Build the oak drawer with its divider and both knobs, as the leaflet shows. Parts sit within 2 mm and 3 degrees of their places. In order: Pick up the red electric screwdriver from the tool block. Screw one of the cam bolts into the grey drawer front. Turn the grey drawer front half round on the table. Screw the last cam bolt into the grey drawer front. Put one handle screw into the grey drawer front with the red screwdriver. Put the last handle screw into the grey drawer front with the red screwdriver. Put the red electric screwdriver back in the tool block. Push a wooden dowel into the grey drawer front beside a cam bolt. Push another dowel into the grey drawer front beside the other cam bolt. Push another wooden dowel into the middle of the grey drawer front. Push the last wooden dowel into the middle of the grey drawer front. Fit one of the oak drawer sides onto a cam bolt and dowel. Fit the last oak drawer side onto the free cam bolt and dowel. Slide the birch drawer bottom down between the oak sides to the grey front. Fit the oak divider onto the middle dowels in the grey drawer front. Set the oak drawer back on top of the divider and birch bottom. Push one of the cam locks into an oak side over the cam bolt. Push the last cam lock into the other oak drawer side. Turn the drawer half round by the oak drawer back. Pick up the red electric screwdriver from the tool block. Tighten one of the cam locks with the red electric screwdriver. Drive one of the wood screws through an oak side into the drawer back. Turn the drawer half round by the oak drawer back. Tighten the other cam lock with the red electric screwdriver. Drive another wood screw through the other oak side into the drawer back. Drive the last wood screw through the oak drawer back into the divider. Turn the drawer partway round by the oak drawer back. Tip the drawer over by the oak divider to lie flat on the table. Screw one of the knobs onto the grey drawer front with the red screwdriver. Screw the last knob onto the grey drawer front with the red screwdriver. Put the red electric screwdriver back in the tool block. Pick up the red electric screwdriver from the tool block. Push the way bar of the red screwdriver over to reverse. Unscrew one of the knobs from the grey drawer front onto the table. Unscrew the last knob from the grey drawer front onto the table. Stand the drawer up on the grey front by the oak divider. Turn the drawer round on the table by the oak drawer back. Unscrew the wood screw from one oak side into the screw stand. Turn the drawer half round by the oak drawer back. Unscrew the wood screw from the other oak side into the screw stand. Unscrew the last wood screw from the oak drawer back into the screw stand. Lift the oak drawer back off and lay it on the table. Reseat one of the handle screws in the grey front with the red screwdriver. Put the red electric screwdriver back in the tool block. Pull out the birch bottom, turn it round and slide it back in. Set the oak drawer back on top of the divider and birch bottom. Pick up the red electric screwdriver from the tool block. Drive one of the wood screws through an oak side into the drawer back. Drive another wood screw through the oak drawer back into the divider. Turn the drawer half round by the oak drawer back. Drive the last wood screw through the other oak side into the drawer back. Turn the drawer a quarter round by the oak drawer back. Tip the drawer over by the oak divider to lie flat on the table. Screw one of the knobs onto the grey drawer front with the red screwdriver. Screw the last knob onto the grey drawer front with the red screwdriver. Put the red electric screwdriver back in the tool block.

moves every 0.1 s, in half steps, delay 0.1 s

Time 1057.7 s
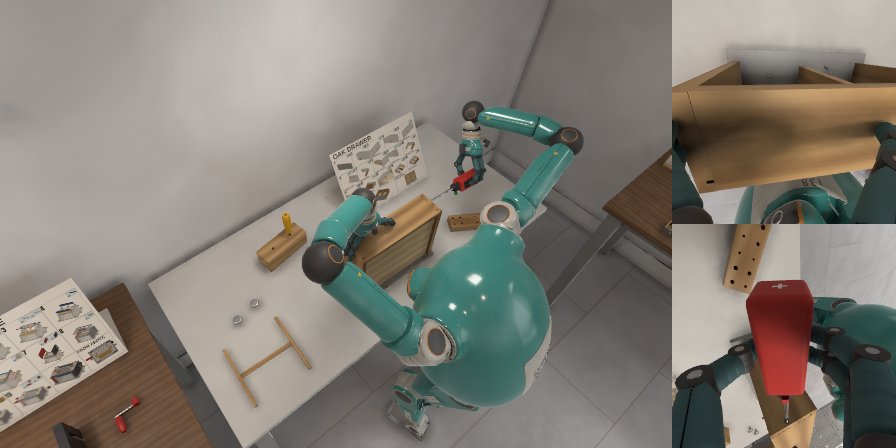C554 R611784507504588453551458425035t500473645i512525646m488525646e669729492 L521786444514598511581482556126t500592634i512410636m488410636e487703372

Li500507504
hold
Li500506504
Lm500505503
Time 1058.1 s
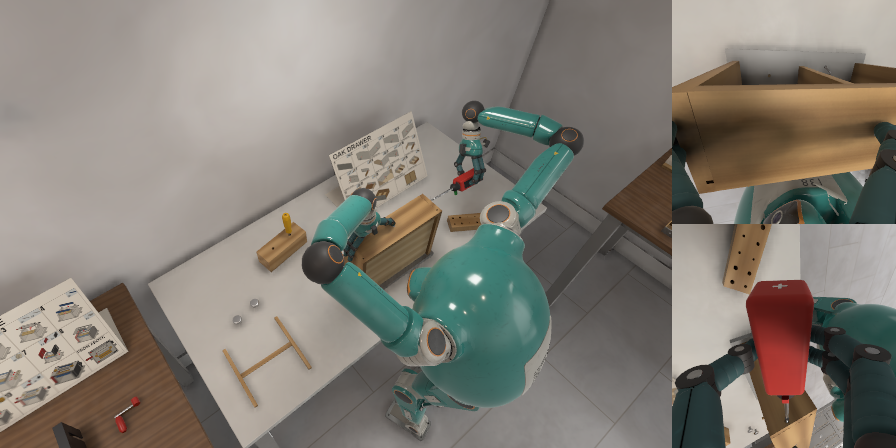C554 R611784507504588453551458425035t500473645i512525646m488525646e669729492 L521786444514598511581482556126t500592634i512410635m488410635e487703372

R497498497
R500498500 Lm500505504
R504498501
R505498503 Lm500505504
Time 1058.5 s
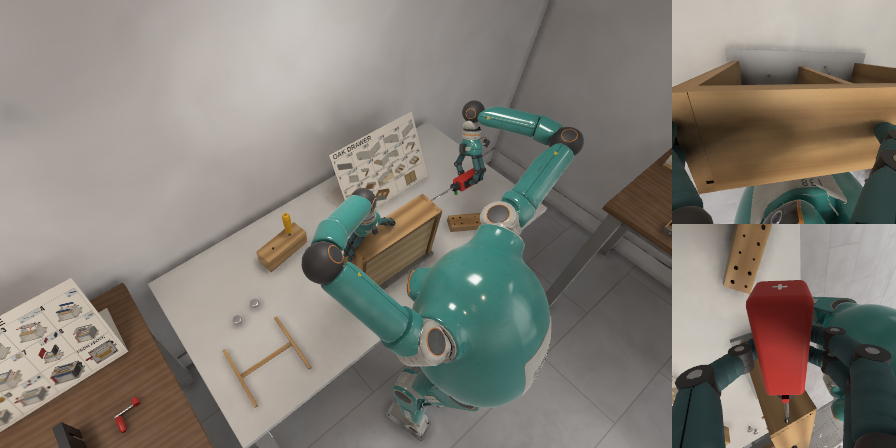C554 R611784507504588453552458425035t500473645i512525646m488525646e669729492 L521786444514598511581482556126t500592635i512409635m488409635e487703372

R507500506
R509500506 Lt500498501
hold
Li500504503m500504502
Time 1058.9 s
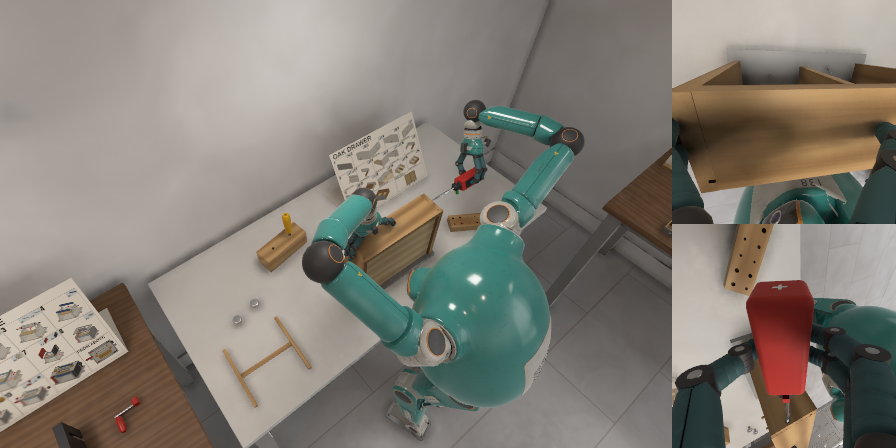C554 R612784508503588452552458426035t500473645i512525646m488525646e669728491 L522786444514598511581482556126t500592634i512411637m488410637e487703372

R500498500500498500500 Lt500498502
Li500503502
Li500503502m500502501
Lm500501501
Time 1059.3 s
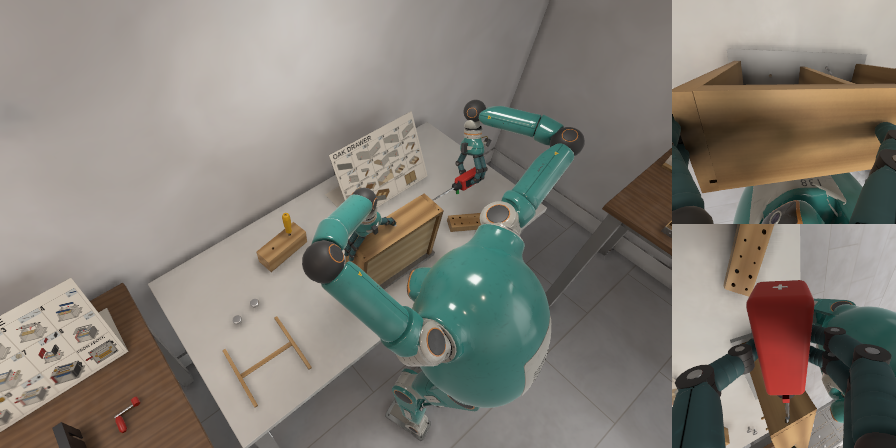C554 R612784508504588453552458426035t500473645i512525646m488525646e669728491 L522786444514598511581482556126t500592634i512411637m488412637e487703372

Li500502501
Rt500543475i500465484m500465484 Lm500500501
R501498502 Li500501501m500501500
R503500505 Lm500501500
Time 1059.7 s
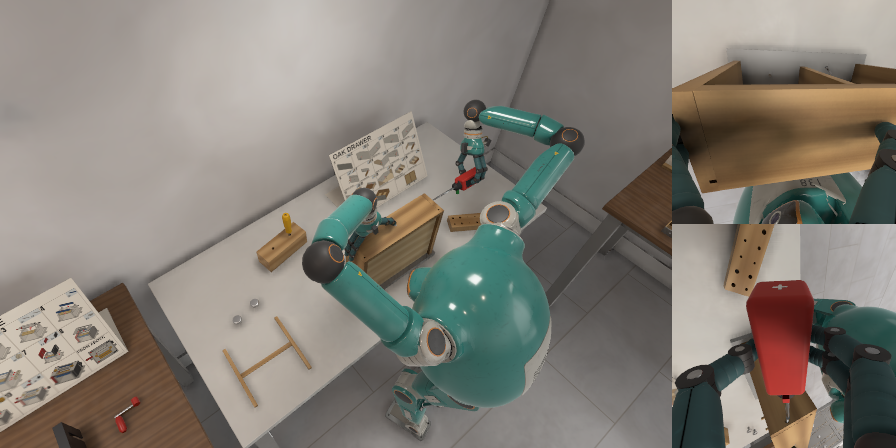C554 R612784508504588453552458426035t500473645i512525646m488525646e669728491 L522786444514598511581482556126t500592634i512411637m488410637e487703372

R506500508 Lt500497502i500501501m500501500
R510500509 Li500501500
R514498511 Lm500500499
R516498512 Lm500499500
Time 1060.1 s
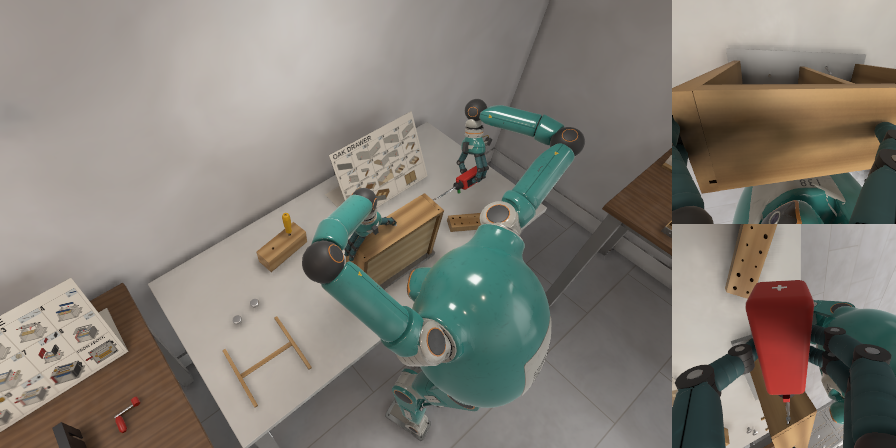C554 R614784510504588452552458426035t500473645i512525646m488525646e669728491 L522786444514598512581482556126t500592634i512410636m488410636e487703372

R518498512 Lm500499500
R519498515 Lt500497501i500500499m500499500
R523498518
R523500516 Li500499500
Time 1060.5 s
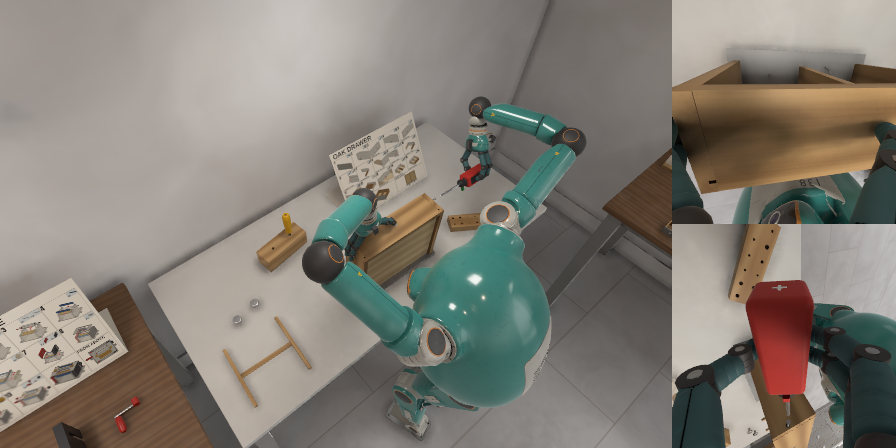C554 R618784513504588452553458426035t500473645i512525646m488525646e670728490 L522786444515598512581481556126t500592634i512411636m488409636e487703372

Lt500497502i500499500
R503498503 Li500499500
hold
hold
R486498491
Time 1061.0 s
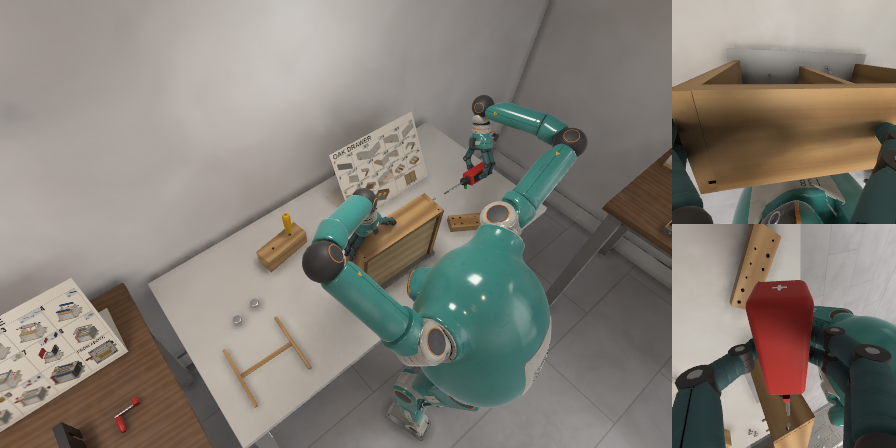C554 R620784514504588453553458426035t500473645i512525646m488525646e670728490 L522786444515598512580481556126t500592634i512409635m488409636e487703372

R473496483
R468496480
R471496483
R482496490
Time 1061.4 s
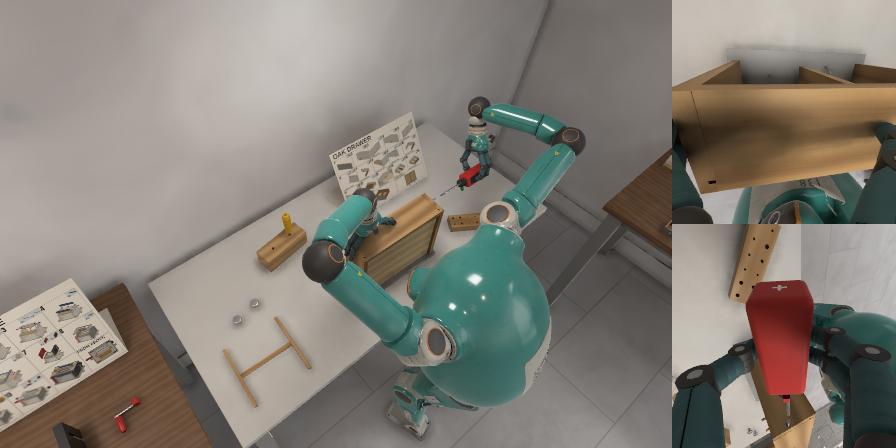C554 R616784512504588453552458426035t500473645i512525646m488525646e669728491 L522786444515598512580481556126t500592634i512409635m488409636e487703372

R493498496 Lm500501500
hold
hold
hold
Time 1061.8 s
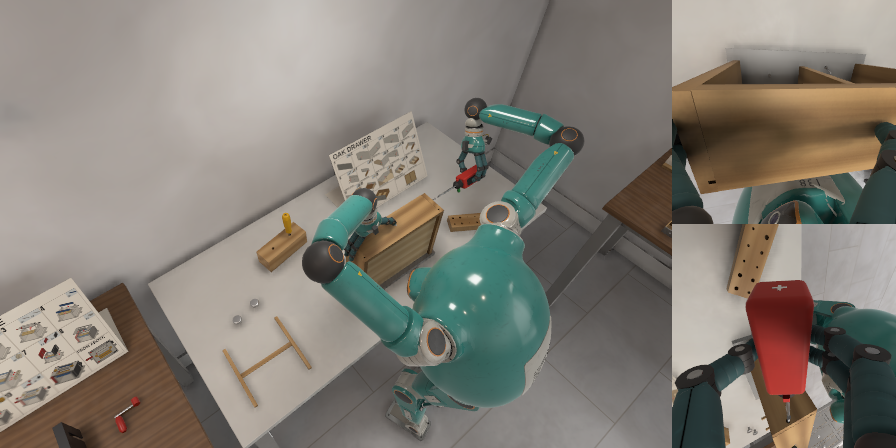C554 R613784510504588453553458426035t500473645i512525646m488525646e669728491 L522786444515598512580481556126t500592634i512409635m488410635e487703372

hold
R500496500 Lm500499500
Lt500497503
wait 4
R497498497 Lt500497501
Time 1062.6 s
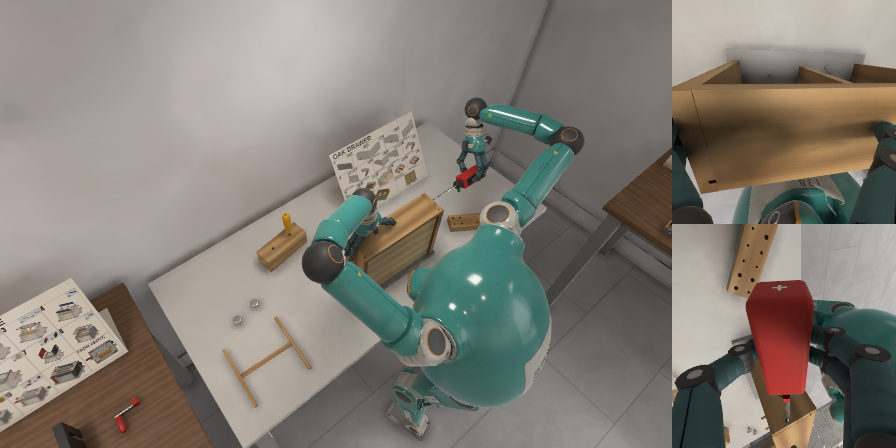C554 R613783510504588453552458426035t500473645i512525646m488525646e669728491 L522786444515598512580481556126t500592635i512409635m488408635e487703372

R495498497
R493498496
R493498496
R493498494 Lm500501500
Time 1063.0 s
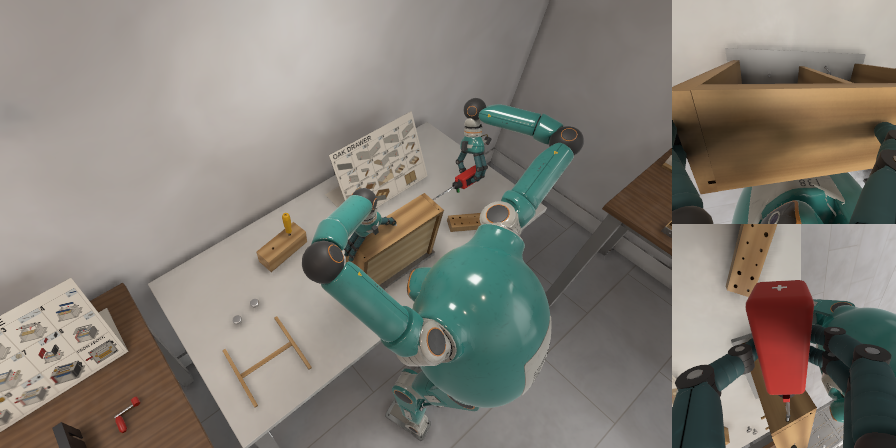C554 R612783510504588453552458426035t500473645i512525646m488525646e669728492 L522786444515598512580481556126t500592634i512409635m488408635e487703372

R495500497
R495500497
hold
hold
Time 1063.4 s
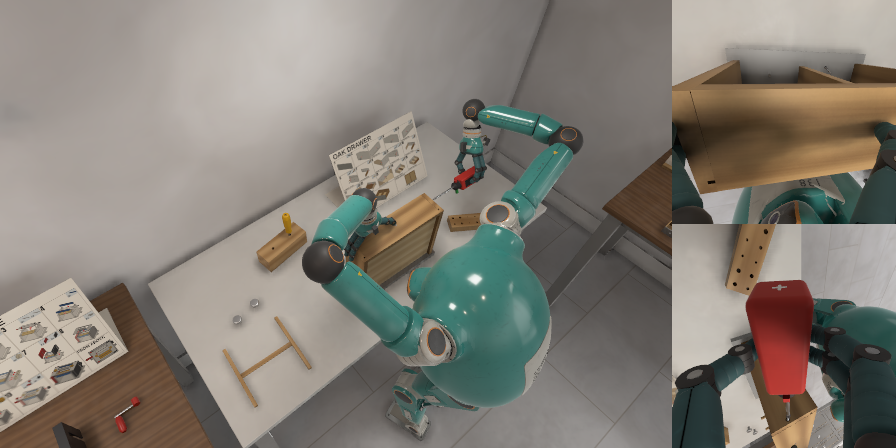C554 R611783509504588453552458426035t500473645i512525646m488525646e668728492 L522786444515598512580481556126t500592634i512409635m488409635e487703372

R500498500 L500500500500500500500
Lm500500501
hold
Lt500498501i500501501m500501501
hold
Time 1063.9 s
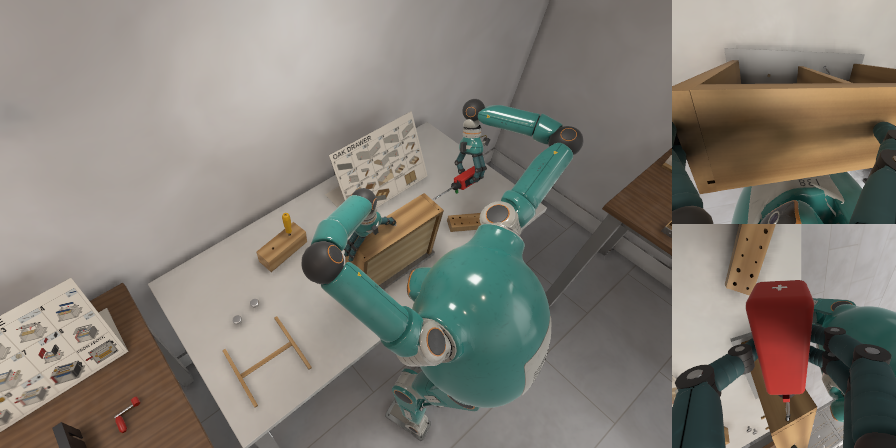C554 R611783509504588452552458426035t500473645i512525646m488525646e668728492 L522786444515598512580481556126t500591635i512409635m488408635e487703372

Lt500499501
R498498500
R497498497
R495498497 Lt500499501
R495498497
R495498497 Li500502501m500502501
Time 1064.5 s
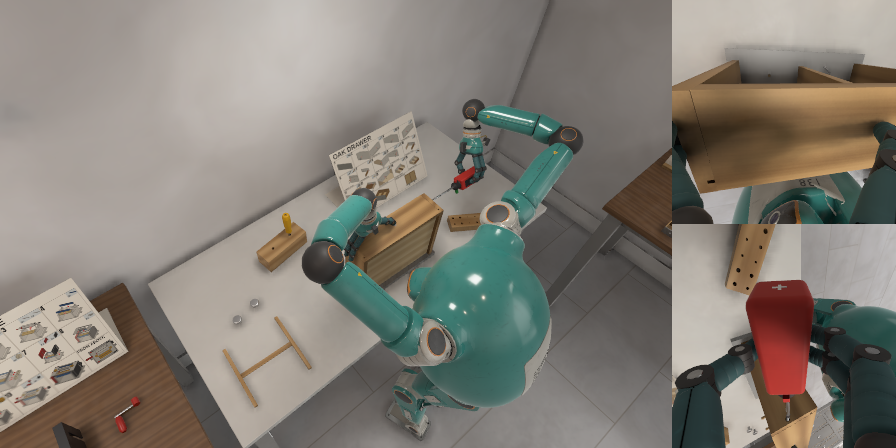C554 R611783509504588453552458426035t500473645i512525646m488525646e668728492 L522786444515598512580481556126t500591635i512409635m488409635e487703372

R495498497t500543476m500464483
R493498496
Lt500499500
Lt500499500
Lt500501500
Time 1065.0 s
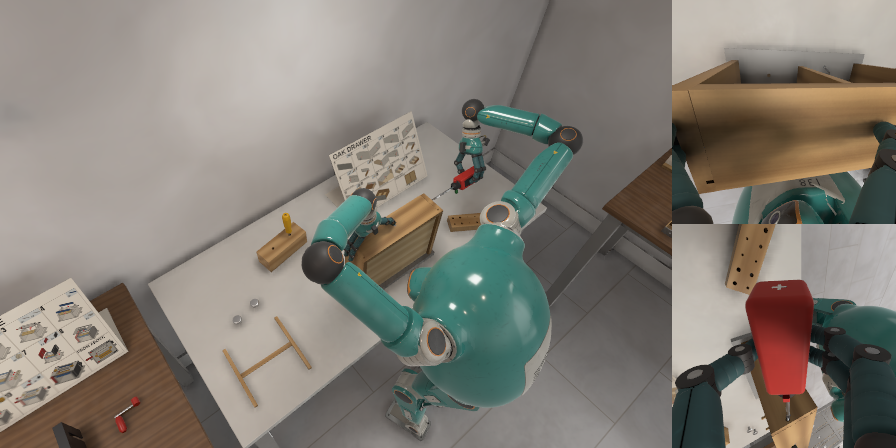C554 R611783508504588453552458426035t500473645i512525646m488525646e668728492 L522786444515598512580481556126t500591635i512408635m488409635e487703372

hold
hold
Li500503502
Lt500499501m500503502
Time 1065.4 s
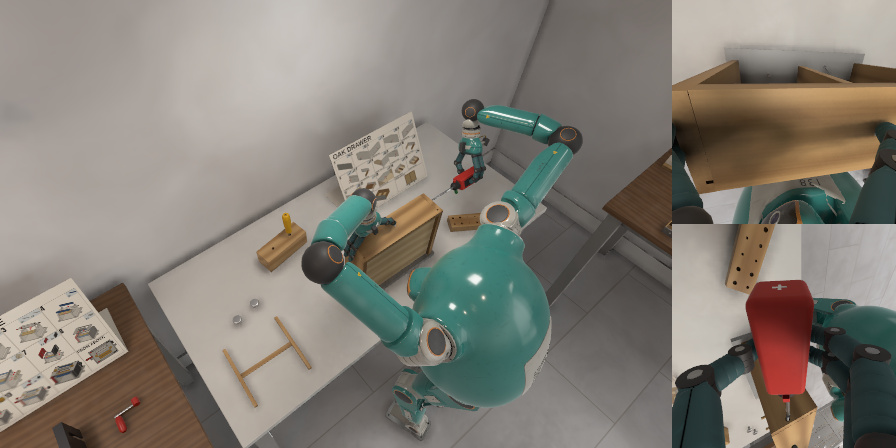C554 R611783508504588453552458426035t500473645i512525646m488525646e668728492 L522786444515598512580481556126t500593634i512408635m488408635e487703372

R499498498 Lt500498500
R500498498
R502498500
R503500503 Li500504502
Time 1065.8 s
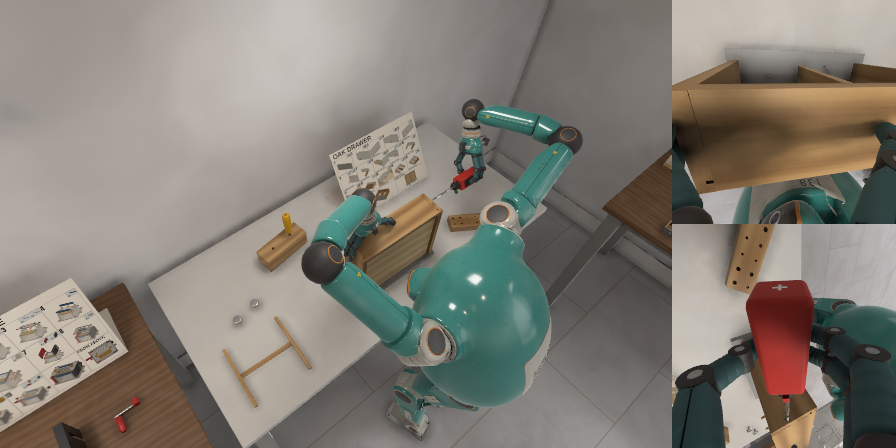C554 R611783508504588453552458426035t500473645i512525646m488525646e668728492 L522786444515598512580481556126t500592634i512408635m488409635e487703372

R505500503 Lt500499501m500503502
R507498504 Li500503502
R507498504
R505498503
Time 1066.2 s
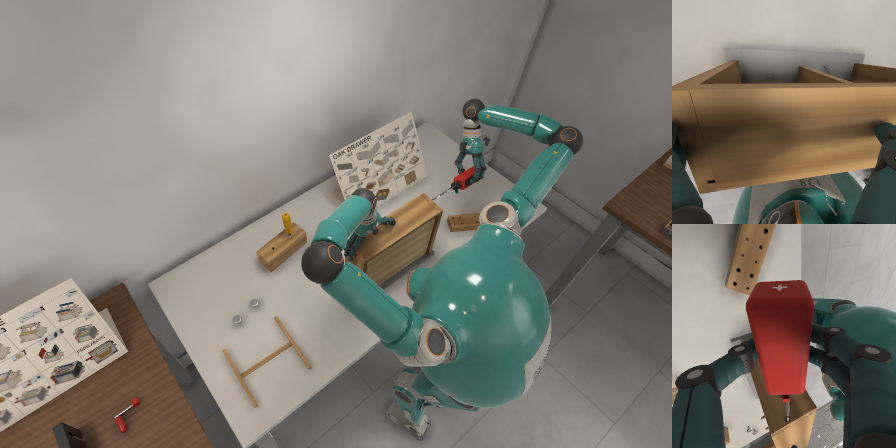C554 R612783509504588453552458426035t500473645i512525646m488525646e668728492 L522786444515598512580481556126t500592634i512410636m488409636e487703372

R505498505
R507498506
R510498509 Li500501501
R514498509 Lt500499501
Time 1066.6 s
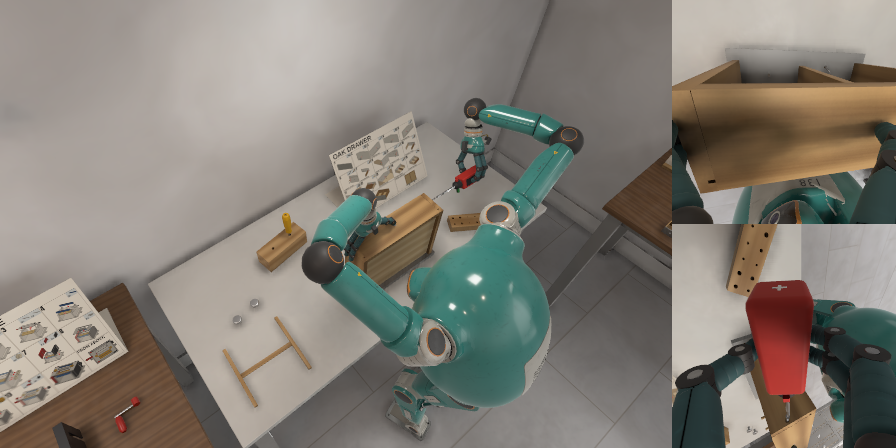C554 R613783510504588453552458426035t500473645i512525646m488525646e669728491 L522786444515598512580481556126t500592634i512410636m488410636e487703372

R514498511
R514498511 Lm500501501
R512500509
R511500507
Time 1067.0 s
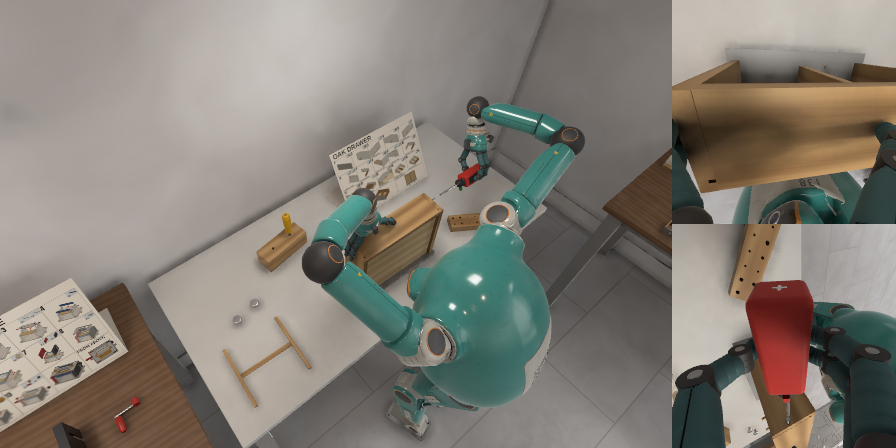C554 R616783512504588453553458426035t500473645i512525646m488525646e669728491 L522786444515598512580481556126t500592634i512410636m488410636e487703372

R505498505
R501498502 Lm500501500
Li500501500
hold
